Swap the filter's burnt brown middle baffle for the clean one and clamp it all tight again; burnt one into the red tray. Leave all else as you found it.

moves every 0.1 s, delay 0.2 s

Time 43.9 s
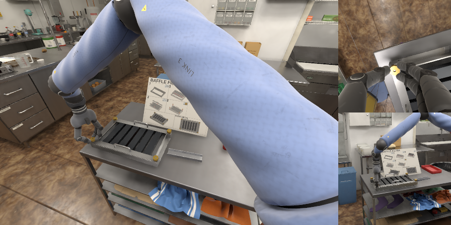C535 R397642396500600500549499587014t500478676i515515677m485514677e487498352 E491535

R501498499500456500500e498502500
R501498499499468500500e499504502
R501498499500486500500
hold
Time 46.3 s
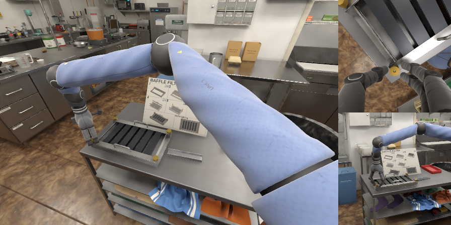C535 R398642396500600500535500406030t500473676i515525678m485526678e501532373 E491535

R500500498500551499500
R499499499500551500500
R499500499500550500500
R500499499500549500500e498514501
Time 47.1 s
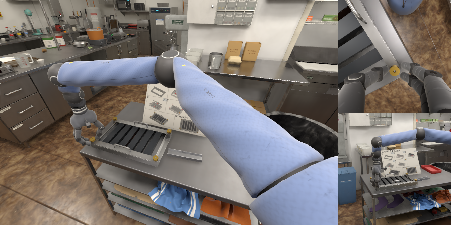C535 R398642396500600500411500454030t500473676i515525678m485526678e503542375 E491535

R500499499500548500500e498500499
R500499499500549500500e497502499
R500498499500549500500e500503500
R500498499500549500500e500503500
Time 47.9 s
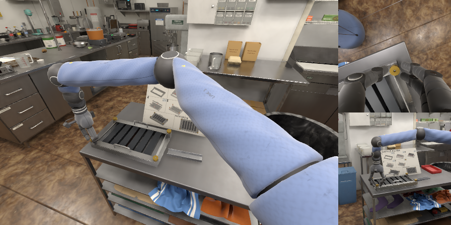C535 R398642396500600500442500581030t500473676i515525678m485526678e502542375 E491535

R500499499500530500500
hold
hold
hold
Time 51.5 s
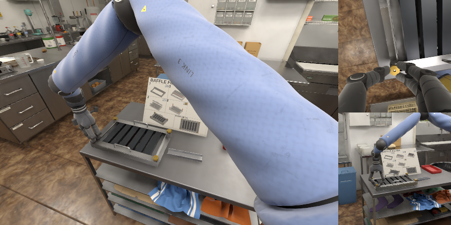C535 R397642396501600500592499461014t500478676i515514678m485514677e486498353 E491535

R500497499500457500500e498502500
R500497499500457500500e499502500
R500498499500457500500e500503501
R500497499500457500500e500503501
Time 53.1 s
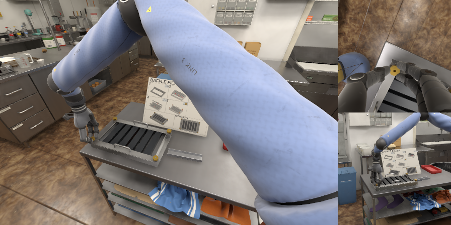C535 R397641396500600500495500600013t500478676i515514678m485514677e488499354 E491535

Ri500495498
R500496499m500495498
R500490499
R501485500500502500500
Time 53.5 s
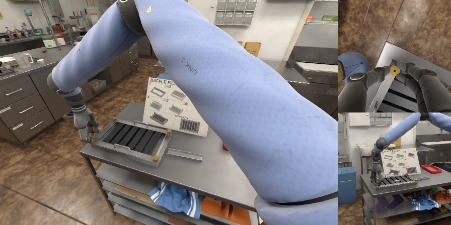C535 R397641396500600500495500600014t500478676i515515678m485515678e488499354 E491535

R503482503500506500500
R506485511500514500500
R510491522500527500500
R515497532500538500500i500494498m500494498
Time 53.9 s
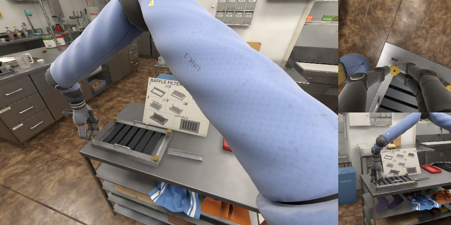C535 R398635398500600500505500600014t500478676i515515678m485514678e490496354 E491535

R519499538500546500500t500508498i500493498
R520499541501551500500t500509497m500493497e519536526
R521499542501552500500i500492497m500492497e517539525
R521499543500553500500e511538520
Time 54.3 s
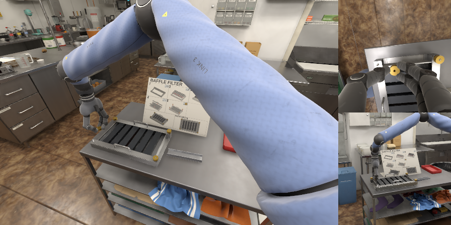C535 R405634413500600500563500577014t500478676i515515678m485514678e498506363 E491535

R520498543500553499500e505533513
R520499542501552499500e500532510
R520499542501553499500e496531507
R520498542501553500500e490531505
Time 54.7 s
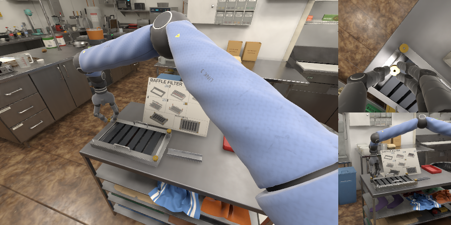C535 R414634432500600499599500511013t500478676i515514678m485514678e503519370 E491535

R519498543501553500500e484532501
R519500542501551499500e476534496
R519506539501549499500e469534492
R516512534501542499500e468532490
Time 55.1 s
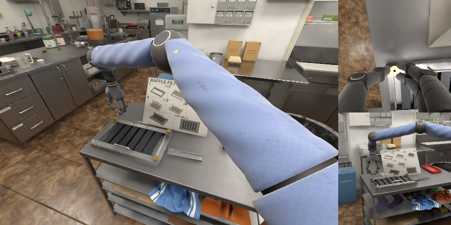C535 R423634450500600499579500439013t500478676i515514678m485514678e499530371 E491535

R510522523501529499500e474531493
R505527512502517499500e484528496
R503528505502508500500
R501523501501502500500
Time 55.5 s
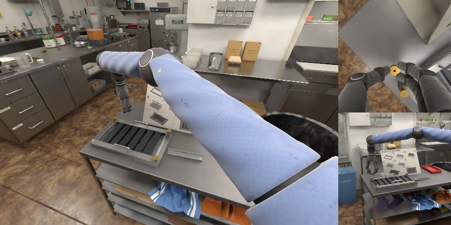C535 R428643461500600499543499410013t500478676i515514678m485514678e491541369 E491535

R501516499
R499510497501500500500t500507497i500495498m500495498
R501505497t500506497
R501503497t500506498
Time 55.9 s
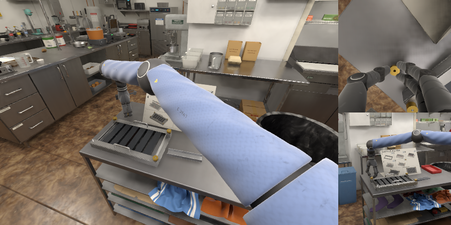C535 R428651462500600499541499409014t500478676i515514678m485514678e490546369 E491535

R501501498
hold
hold
hold
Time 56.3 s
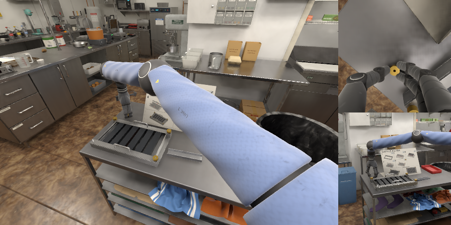C535 R428652462500600500541500409014t500478676i515514678m485514678e490547369 E491535

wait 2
R502499496
hold
R503498497
hold
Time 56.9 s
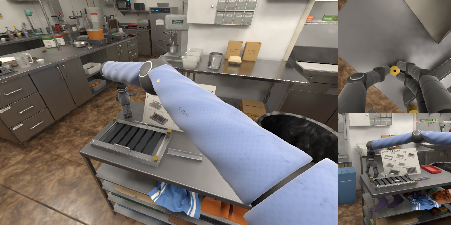C535 R428652462500600500541500409014t500478676i515514678m485514678e491546369 E491535

hold
R500499496t500506498i500496499m500496499
Rt500502499i500498499m500498499
R501499497t500499500i500501500m500501500
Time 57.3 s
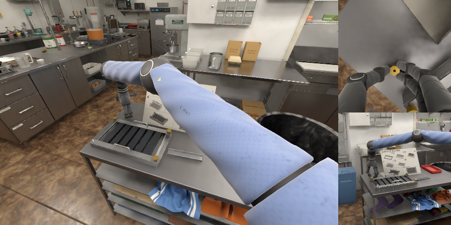C535 R428652462500600500541500409014t500478676i515514678m485514678e491546370 E491535

Rt500498500i500502500m500502500
Rt500497500i500503500m500503500
Rt500496500i500504500m500504500
Rt500494500i500510500m500510500
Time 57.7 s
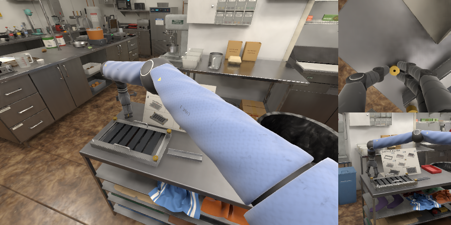C535 R428652462500600500541500409019t500475676i515517678m485516678e492546370 E491535

Rt500497500
Rt500500501
hold
Rt500501500
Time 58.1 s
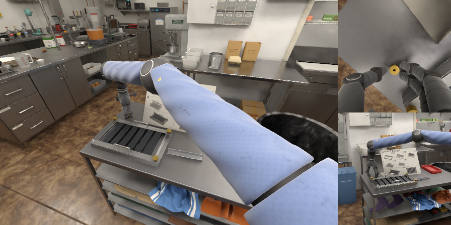C535 R428652462500600500541500409031t500471676i515525678m485525678e492546370 E491535

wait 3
R501498497
R501493497
R501486498
R501479498500501500500
R501475497500503500500
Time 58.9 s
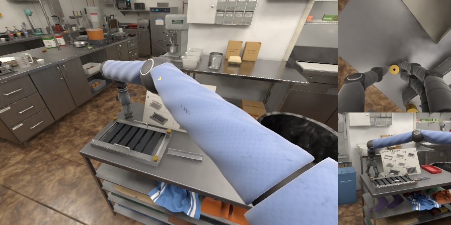C535 R428651461500600500541500409032t500472676i515526678m485526678e492545370 E491535

R500472495500509500500
R500473494500516500500e495491496
R498478492500529500500e491497494
R495485490500542500500
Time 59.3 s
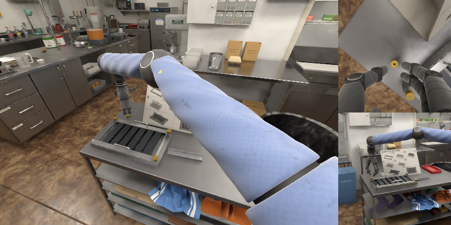C535 R428639461500600500529500404032t500472676i515526678m485526678e492537369 E491535

R493494488500550500500
R494499487499552500500
R495500487499549500500
R496500487500547500500e497511500
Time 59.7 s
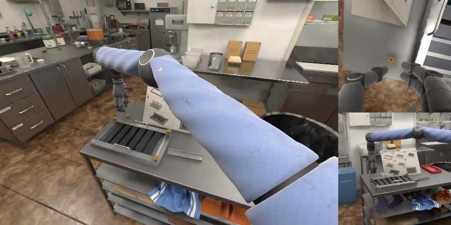C535 R425635458500600500464500407032t500472676i515526678m485526678e490540368 E491535

R497500488500545500500e504503503
R497499488500545501500e504501502
R496499488500545501500e500502500
R495499489500545501500e499504500
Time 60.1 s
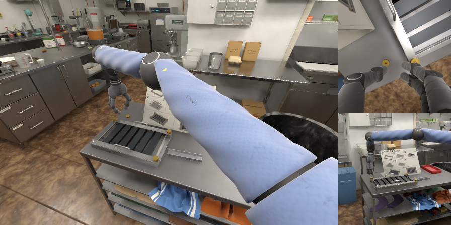C535 R422636454500600500414500449032t500472676i515526678m485526678e493541370 E491535

R495500488499545500500e495505498
R495499488499545501500e495503498
R494499489500547501500e497503499
R495499490500548501500e496505499
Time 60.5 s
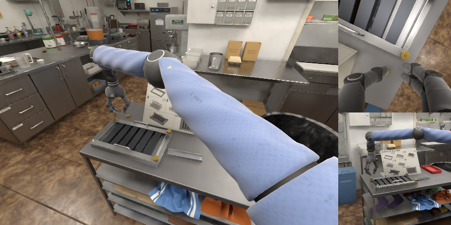C535 R420636450500600500401500511032t500472676i515526678m485526678e495540371 E491535

R495500489500547501500e495506499
R494499489500547500500e496503498
R494499489500547500500e496503498
R494498489500546501500e493504498
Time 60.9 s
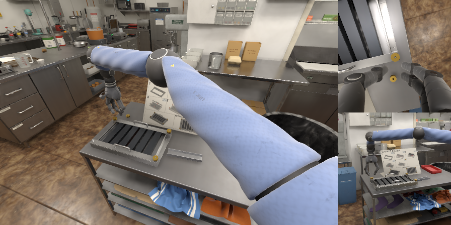C535 R418636447500600500431500572032t500472676i515526678m485526678e496539371 E491535

R494499490499545501500e493504497
R495500490500540501500e493503498
R497501493500529500500e496502498
R498502495500518500500e495500497
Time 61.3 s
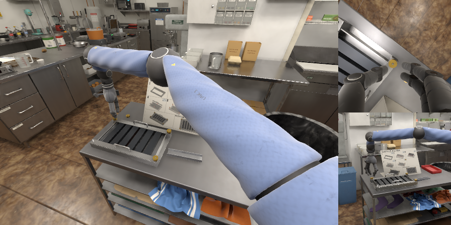C535 R415636443500600500488500599032t500472676i515526678m485526678e497539371 E491535

R499503497500508500500e492500496
R500502497
R500501498
hold
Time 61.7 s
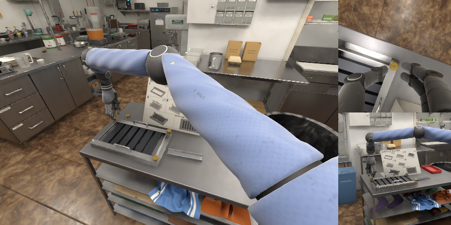C535 R414637443500600500504500600032t500472676i515526678m485526678e497537371 E491535

hold
R501498498500501500500
hold
hold
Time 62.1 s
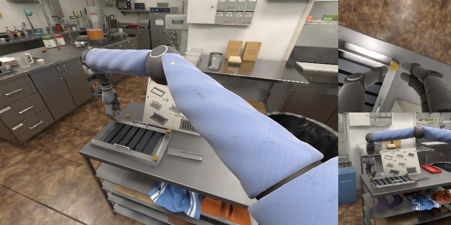C535 R414637442500600500504500600032t500472676i515526678m485526678e497537371 E491535

hold
hold
hold
R499499499
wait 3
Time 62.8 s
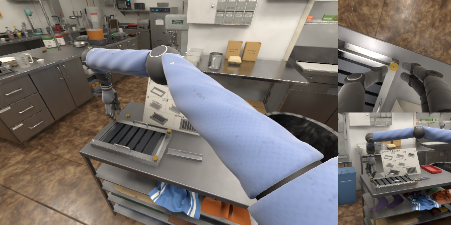C535 R414637443500600500505500600032t500472676i515526678m485526678e496538371 E491535

R499501498500508500500e492501496
R498504498500516501500
R498506497500516500500
R499509498500511500500
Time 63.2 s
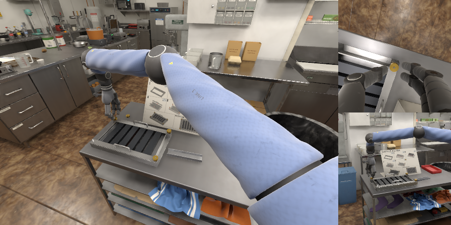C535 R414638442500600500512500599032t500472676i515526678m485526678e496537371 E491535

R499508498500505500500
R501505498
hold
hold
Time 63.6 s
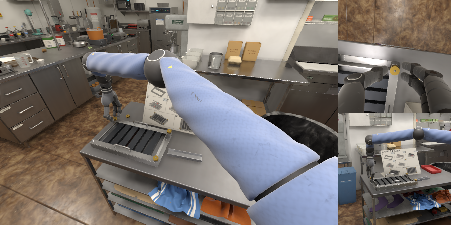C535 R413642442500600500526500597032t500472676i515526678m485526678e495540371 E491535

hold
R500499499
hold
hold
R501499498t500504500i500496500m500496500
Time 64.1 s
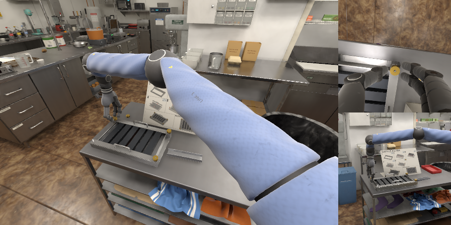C535 R413642442500600500525500597032t500472676i515526678m485526678e495540371 E491535

R502499498i500495500
Rt500504500i500495500m500496500
R502499499500499500500t500504500i500495500m500495500
R501499499500498500500t500504500i500495500
